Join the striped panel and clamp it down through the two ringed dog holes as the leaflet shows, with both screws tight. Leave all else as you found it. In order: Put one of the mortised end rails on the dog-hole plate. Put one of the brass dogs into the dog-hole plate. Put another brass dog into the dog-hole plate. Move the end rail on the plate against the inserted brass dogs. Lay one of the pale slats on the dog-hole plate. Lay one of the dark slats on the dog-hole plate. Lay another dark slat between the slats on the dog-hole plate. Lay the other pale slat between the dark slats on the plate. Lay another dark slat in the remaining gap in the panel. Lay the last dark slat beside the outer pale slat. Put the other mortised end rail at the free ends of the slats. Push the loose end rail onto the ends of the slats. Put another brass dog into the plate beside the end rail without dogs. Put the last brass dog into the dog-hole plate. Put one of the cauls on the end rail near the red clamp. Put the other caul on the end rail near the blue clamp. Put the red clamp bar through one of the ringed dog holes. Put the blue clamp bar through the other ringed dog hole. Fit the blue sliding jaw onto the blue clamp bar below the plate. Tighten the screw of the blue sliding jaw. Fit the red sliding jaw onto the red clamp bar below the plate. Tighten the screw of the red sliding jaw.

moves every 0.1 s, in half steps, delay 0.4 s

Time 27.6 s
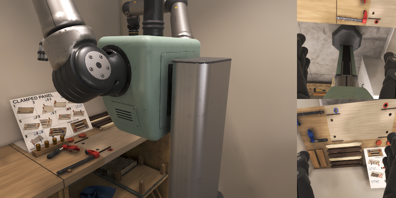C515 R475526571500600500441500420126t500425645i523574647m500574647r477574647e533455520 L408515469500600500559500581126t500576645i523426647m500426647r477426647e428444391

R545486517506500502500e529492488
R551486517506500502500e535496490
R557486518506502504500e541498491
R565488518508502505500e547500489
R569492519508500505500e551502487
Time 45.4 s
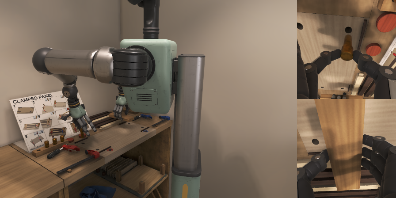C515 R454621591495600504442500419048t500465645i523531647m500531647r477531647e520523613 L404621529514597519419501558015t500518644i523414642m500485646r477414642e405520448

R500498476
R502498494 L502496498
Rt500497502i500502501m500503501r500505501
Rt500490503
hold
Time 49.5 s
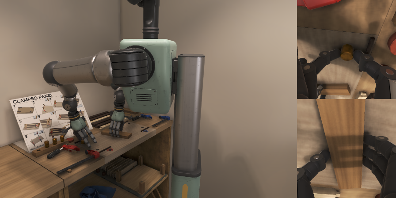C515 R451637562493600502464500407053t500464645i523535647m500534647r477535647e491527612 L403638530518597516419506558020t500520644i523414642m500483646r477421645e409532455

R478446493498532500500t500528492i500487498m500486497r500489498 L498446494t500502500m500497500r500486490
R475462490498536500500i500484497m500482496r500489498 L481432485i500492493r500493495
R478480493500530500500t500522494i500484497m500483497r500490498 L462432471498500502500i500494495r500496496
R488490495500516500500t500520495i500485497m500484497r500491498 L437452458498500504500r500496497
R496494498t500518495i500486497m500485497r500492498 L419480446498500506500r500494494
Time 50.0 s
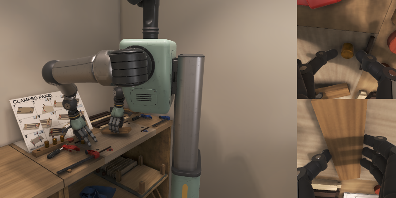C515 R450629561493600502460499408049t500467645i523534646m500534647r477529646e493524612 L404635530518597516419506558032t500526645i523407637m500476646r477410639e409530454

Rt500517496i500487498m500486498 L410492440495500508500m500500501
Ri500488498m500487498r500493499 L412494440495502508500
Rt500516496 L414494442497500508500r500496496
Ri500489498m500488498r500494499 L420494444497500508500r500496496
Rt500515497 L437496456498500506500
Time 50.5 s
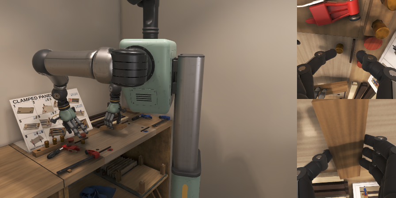C515 R445624560493600503441498419049t500467645i523534647m500534647r477529646e489523611 L387622520514598514418504558033t500526645i523398630m500476646r477400632e404519446

L456496467498500504500
Rr500495499 L477498482
Ri500490498m500489498 L494496494r500496496
Rt500515497
hold
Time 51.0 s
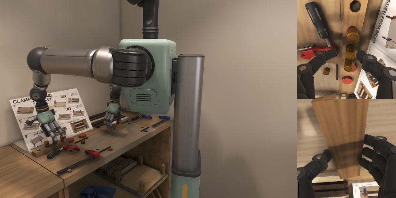C515 R445624560493600503441498419049t500467645i523534647m500534647r477529646e489523611 L367621507509599511419501558033t500526645i523398630m500475647r477402633e403519443

L502502496
L502516498r500496496
L504532498
L504534498
L502526498
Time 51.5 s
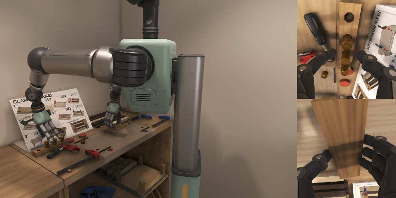C515 R445624560493600502441498419049t500467645i523533647m500534647r477529646e490523611 L363621505508599511419500558033t500526645i523398630m500475647r477402633e403519444

L504514498r500496496
hold
hold
Lm500503500r500495495
Lt500496501m500506500
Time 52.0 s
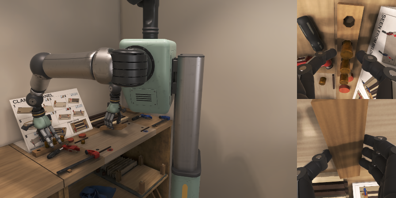C515 R445624560493600503442498419049t500467645i523533647m500534647r477529646e489523611 L363628506508599510419501558033t500526645i523398630m500475647r477402633e404524446

Lt500492501
Lt500490500m500506499
Lt500494500m500506500
Lt500498499m500502499
Lt500491496i500501501m500516494r500497497
Lt500482492i500504504m500528486r500500499
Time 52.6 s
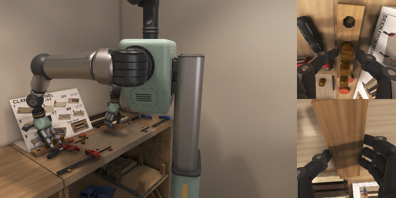C515 R445624560493600503442498419049t500467645i523533647m500534647r477529646e489523611 L363628506508599511419500558024t500522645i523398630m500480647r477402633e404524446

L502494496t500478489i500508506m500533482r500503503
L502468496i500507506m500531483r500504503
L504438496t500478490i500506505m500531483r500504503
L510420497i500507505m500532482r500504503
L524418498t500478490i500506504m500533482r500504503
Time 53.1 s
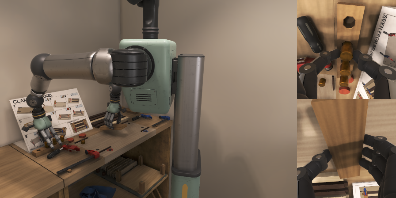C515 R445624560493600503442498419049t500467645i523533647m500534647r477529646e489523611 L363628506508599510419500558016t500518644i523400632m500484646r477404635e404524446

L564446502e494454472
L602480507i500504502e492474467
L622498510i500505503e494490474
L622500510500500500500
L624502510i500505502
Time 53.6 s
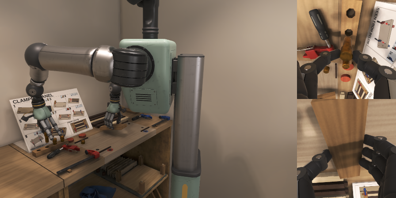C515 R445624560493600503442498419049t500467645i523533647m500534647r477529646e490523611 L366613506508599511419500558015t500517644i523410639m500484646r477409639e402513441

L620502508
L624502508
L620506510i500504502
L608522509e510518537
L590540506
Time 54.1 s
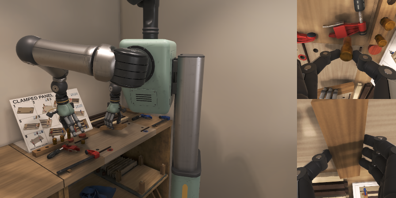C515 R445624560493600502442498419049t500467645i523533647m500534647r477529646e490523611 L396611509507599511418500558015t500517644i523416643m500484646r477411640e400509434

L552552502
L518554499
R500498496 L500532498
hold
hold
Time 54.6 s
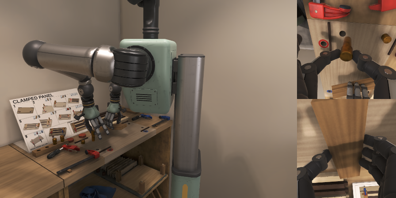C515 R445624560493600502442498419049t500467645i523533647m500534647r477529646e489523611 L428619512508599510419500558015t500517644i523422645m500484646r477411640e402516441

hold
L502508500500500496500
L502518502498500494500
L502520500
L502516498500500498500
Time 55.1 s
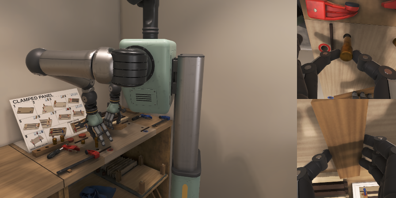C515 R445624560493600503442498419049t500467645i523533647m500534647r477529646e489523611 L429625512508599511418500558015t500517644i523422645m500484646r477411640e402519442

L502508498
hold
hold
L502516496
L502532496
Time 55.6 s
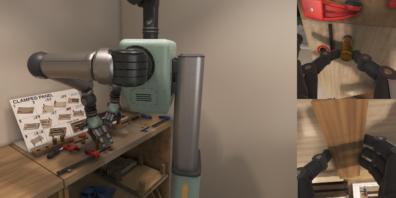C515 R445624560493600502442498419049t500467645i523533647m500534647r477529646e489523611 L429629513511599510419504558015t500517644i523422645m500484646r477411640e403523443

L500536498
L502532498
L502518496
hold
hold
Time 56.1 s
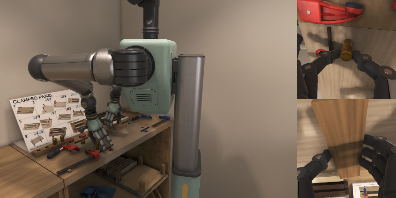C515 R445624560493600503442498419049t500467645i523533647m500534647r477529646e489523611 L429634512511599510419504558015t500517644i523422645m500484646r477411640e403527444

hold
L502500498t500489496m500518493
Lt500499500m500501500
Lt500501500m500499500
hold
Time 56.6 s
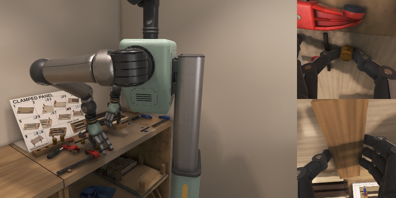C515 R445624560493600503442498419049t500467645i523533647m500534647r477529646e489523611 L429638512511599510419503558015t500517644i523422645m500484646r477411640e403529444

Lt500500499m500500499
Lt500501499m500500499
Lt500505500i500498499m500495500r500499499
R500496494 L502492496t500510500i500487493m500490500r500493495
R488498473 L502470496t500510500i500486492r500494496
R471498448 L498446494t500506500i500486492r500489491
R457498427 L491428479500500502500i500487491
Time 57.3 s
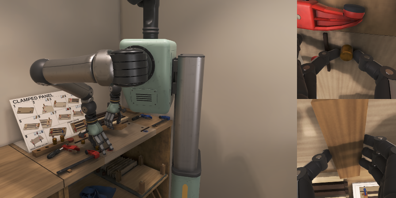C515 R445624560493600503442498419049t500467645i523533647m500534647r477529646e489523611 L429638512511599510419503558021t500520644i523422645m500482646r477411640e404529444

R450498412 L487420459498500502500i500490492r500493494e486440463
R450502408 L479436430496500504500r500495496e484440445
R452510415 L472456410496500504500i500496496
R462522433 L469464402496500504500t500501501i500496496r500498499
R475530456 L466466404496502506500i500496496
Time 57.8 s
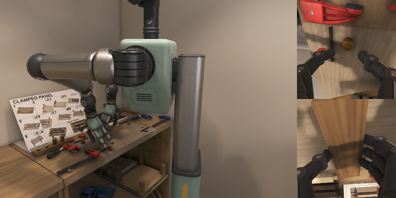C515 R437624548493600502442498419049t500467645i523533647m500534647r477529646e468523603 L428626510510599510418503558039t500529644i523403634m500472646r477402633e401518438

R489520479 L468468404494502506500
L468466404494500504500r500499499
Rt500514497i500491499m500490499r500495498 L468466404496500504500e510464410
L467468402494500506500e514466413
L467468402494500506500i500496496e520468417
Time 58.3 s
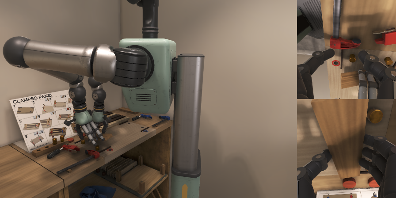C515 R426629531494600503441498419049t500467645i523533647m500534647r477529646e451527592 L419615488506600507419501558040t500530645i523402633m500472646r477398630e398509420

R500498498 L470470410496500504500
L477476428496500504500
L484482447
L492490473
L499496492i500496496
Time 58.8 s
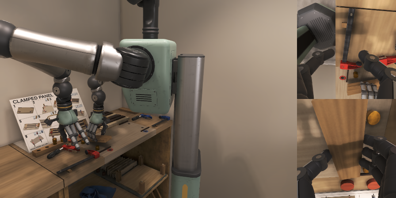C515 R426630530493600502441498419049t500466645i523533647m500534647r477529646e450528591 L409605458501600502419500558040t500530645i523402634m500472646r477399631e402499390

L502498500
hold
hold
Li500496497
hold
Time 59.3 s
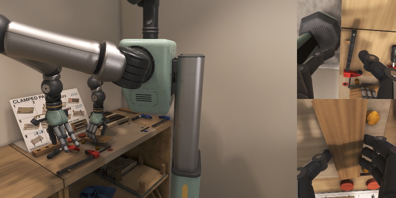C515 R426630530493600502441498419049t500466645i523533647m500534647r477529646e450528591 L406602449500600500419500558040t500530645i523403634m500472646r477399631e405497383

L500500500
Li500496496
hold
L502498500i500496497
Li500498498
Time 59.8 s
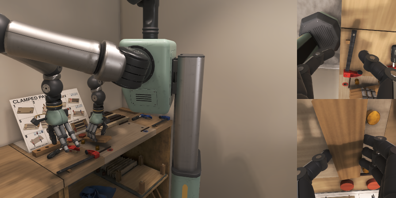C515 R426630530493600502441498419049t500466645i523533647m500534647r477529646e450528591 L406602449500600500419500558040t500530645i523401632m500472646r477399631e405497383

R502502498502502504500 Li500496497
R502508498503504512500 Li500498498
R502512496503504516500 Li500499499
R502514496503504518500
R500512498503502516500 Li500498498
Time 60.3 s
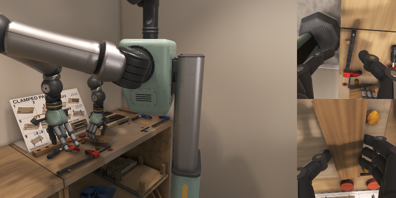C515 R426630530493600502441498419049t500466645i523533647m500534647r477529646e450528591 L405602449500600500419500558040t500530645i523399631m500472646r477399631e404497384

R498510502503500512500
R496508502505500510500e491504491
R500506500505500508500
R500506500506500506500
R502506500504500506500
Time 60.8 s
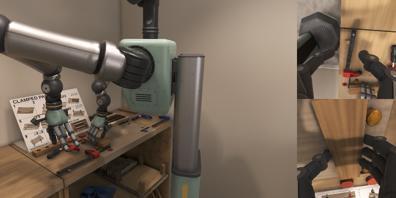C515 R425634530479598506440492421049t500466645i523533647m500534647r477529646e451532591 L405602449500600500419500558040t500530645i523399631m500472646r477399631e404497384

R502504498504500504500
R500500496502500502500
R498498494
R498498494
R500498494
